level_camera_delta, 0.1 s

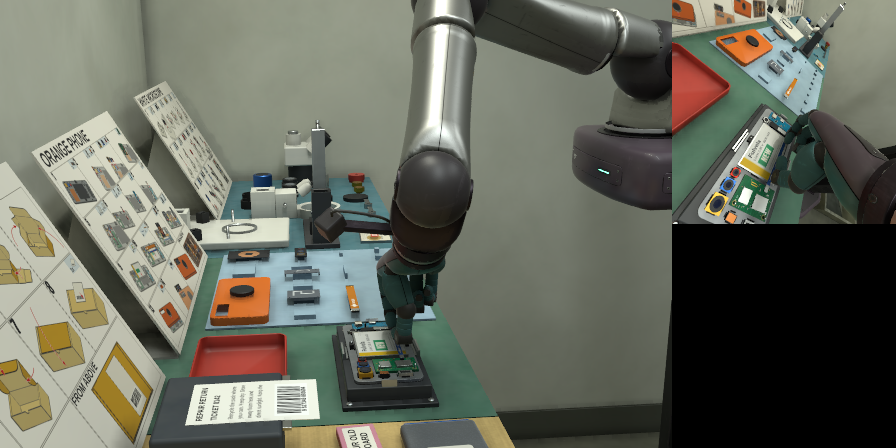R 64 372 879, 0 100 2, -12 -2 99, 11, tips 17 29 107, 17 65 108, 6 43 74, -10 40 66, -21 39 60. Base. Camera 406, -1 25 97, 100 2 0

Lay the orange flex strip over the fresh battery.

R495492523500477500499t500500499i500498499m500500500r500500500l500500500 B500500500
